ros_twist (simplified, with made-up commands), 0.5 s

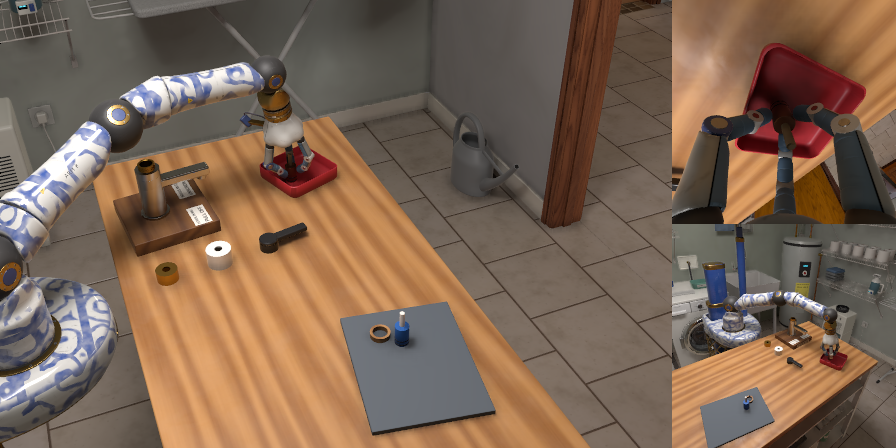R 680 299 880, 18 9 -98, 96 21 19, 26, tips 0 -24 146, 22 8 146, -13 10 145. Base. Camera 238 -1134 1847, 28 75 -60, 93 -38 -3

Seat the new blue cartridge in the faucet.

twist: {linear: {x: -0.017, y: -0.010, z: 0.096}, angular: {x: 0.00, y: 0.00, z: 0.00}}
gripper: {position: 0.042}
thumb: {thumb_x: 0.000, thumb_y: -0.010, thumb_z: 0.000}
index: {index_x: 0.008, index_y: 0.012, index_z: 0.002}
middle: {middle_x: -0.016, middle_y: 0.008, middle_z: 0.002}
cmd_vel: {linear: {x: 0.000, y: 0.000}, angular: {z: 0.000}}
